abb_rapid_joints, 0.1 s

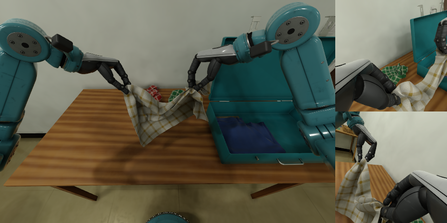R joints 74 34 -34 111 80 -87 28, 477 -84 372, -10 34 -94, 75 65 15, 0, tips 15 38 123, 21 54 124, 4 51 125. L joints 66 41 -27 114 79 -87 48, 484 135 356, -18 -52 -84, -95 31 1, 0, tips 14 -39 125, 21 -52 126, 4 -51 125. Torso joints 285. Base. Head 0 46. Camera 158 0 582, 70 0 -72, 0 -100 0
T_ROB_R: MoveAbsJ [73.8,33.5,-33.5,111.4,79.9,-86.7,27.6], vmax, fine, tool0;
T_ROB_R: g_MoveTo 0.1;
T_ROB_R: Set_thumb [15.4,37.5,123.3];
T_ROB_R: Set_index [21.1,54.4,124.1];
T_ROB_R: Set_middle [4.2,50.8,125.4];
T_ROB_L: MoveAbsJ [66.0,41.0,-27.1,113.7,79.4,-87.1,48.0], vmax, fine, tool0;
T_ROB_L: g_MoveTo 0.0;
T_ROB_L: Set_thumb [14.0,-38.7,125.3];
T_ROB_L: Set_index [21.1,-52.2,126.1];
T_ROB_L: Set_middle [3.8,-50.8,125.2];
Set_torso [285.1];
Set_base [0.0,0.0,0.0];
Set_head [0.0,45.7];

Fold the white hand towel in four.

T_ROB_R: MoveAbsJ [69.9,34.0,-33.5,111.8,79.6,-84.7,29.2], vmax, fine, tool0;
T_ROB_R: g_MoveTo 0.0;
T_ROB_R: Set_thumb [15.5,43.2,121.9];
T_ROB_R: Set_index [20.9,51.8,123.1];
T_ROB_R: Set_middle [4.4,47.8,124.0];
T_ROB_L: MoveAbsJ [76.5,38.8,-31.1,112.0,77.6,-94.8,50.6], vmax, fine, tool0;
T_ROB_L: Set_thumb [15.7,-51.3,121.0];
T_ROB_L: Set_index [20.0,-41.6,122.0];
T_ROB_L: Set_middle [4.1,-49.0,124.5];
Set_base [0.0,-0.1,0.0];
Set_head [0.0,45.6];
